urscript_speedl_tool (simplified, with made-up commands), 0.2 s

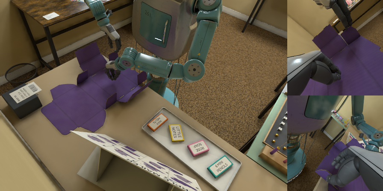R -115 691 936, 0 100 0, 73 0 -68, 30, tips 15 24 124, 21 69 126, 5 70 125. L -99 746 753, 1 100 0, 85 0 -53, 0, tips 14 -42 124, 21 -51 126, 4 -51 125. Base. Camera 790, 6 76 65, 100 -8 0

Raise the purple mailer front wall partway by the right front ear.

right: speedl(in_tool([0.003, 0.002, 0.006, 0.02, 0.01, 0.00]), a=5)
right: rq_move(175)
right: set_thumb([0.000, 0.000, 0.000])
right: set_index([0.000, 0.000, 0.000])
right: set_middle([0.000, 0.000, 0.000])
left: speedl(in_tool([0.000, 0.000, 0.009, 0.00, 0.00, 0.00]), a=5)
left: rq_move(255)
left: set_thumb([0.000, 0.000, 0.000])
left: set_index([0.000, 0.000, 0.000])
left: set_middle([0.000, 0.000, 0.000])
set_base([0.000, 0.000, 0.00])
